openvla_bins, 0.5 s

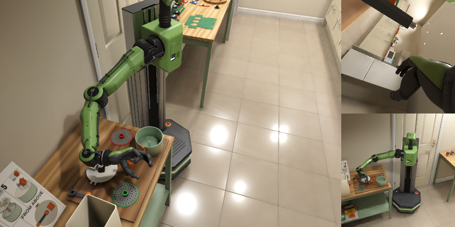R -107 219 963, 74 52 -42, 67 -62 42, 53, tips 15 13 124, 24 81 126, 6 81 125, -10 40 66. Base. Camera 1035, 2 -72 -69

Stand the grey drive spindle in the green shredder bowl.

97 95 174 138 59 108 141 128 128 128 128 128 128 128 128 128 128 128 128 128 128 128
